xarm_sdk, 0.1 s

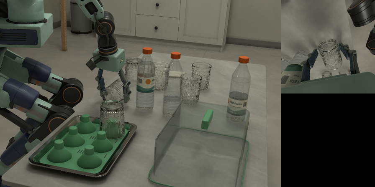R 369 -179 487, 13 24 -96, -86 50 1, 88. Base. Camera 384 -1471 1005, 6 93 -37, 100 -5 4
arm.set_servo_cartesian([368.8, -178.6, 487.0, 179.4, 15.5, -120.3])
arm.set_gripper_position(540)
base.move(0.0, 0.0, 0.0)

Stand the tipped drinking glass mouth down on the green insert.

arm.set_servo_cartesian([366.8, -183.7, 486.5, 179.7, 30.1, -120.4])
